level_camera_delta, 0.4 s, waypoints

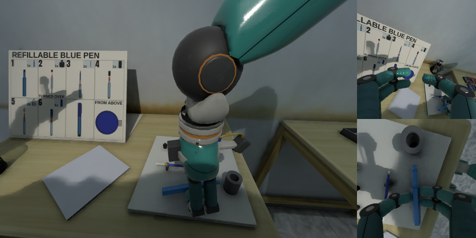R 30 259 149, 0 100 1, 18 1 -98, 12, tips 0 -16 129, 12 13 130, -12 13 130. L -330 -30 253, 39 52 76, 89 -43 -16, 20, tips 0 19 130, 12 -18 130, -12 -18 130. Base. Head 6 32. Camera 295, 0 52 85, 100 0 0

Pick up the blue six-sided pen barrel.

R498477502501499500488t500502498i500498499m500498499 L500500500500500500501t500500500i500500500m500500500
